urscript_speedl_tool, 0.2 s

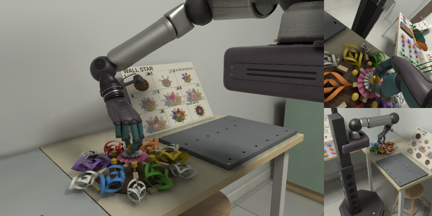R -93 274 685, 0 100 1, 60 1 -80, 18, tips 14 29 124, 24 62 125, 6 61 125, -10 41 58, -21 40 52. Base. Camera 339, -1 24 97, 100 3 0

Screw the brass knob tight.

speedl(in_tool([0.001, -0.001, 0.006, -0.01, 0.01, 1.95]), a=5)
rq_move(249)
set_thumb([0.004, 0.015, 0.000])
set_index([-0.003, -0.010, 0.000])
set_middle([0.000, 0.000, 0.000])
set_ring([0.000, 0.000, 0.000])
set_little([0.000, 0.000, 0.000])
set_base([0.000, 0.000, 0.00])
